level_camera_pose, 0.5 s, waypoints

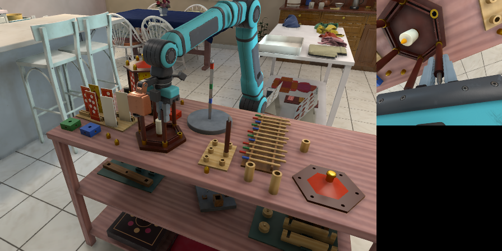R -87 437 788, 0 100 0, 80 0 -61, 16. Camera 1336, 0 51 86, 100 0 0
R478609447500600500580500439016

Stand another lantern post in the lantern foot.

R478616447500600500580500439000
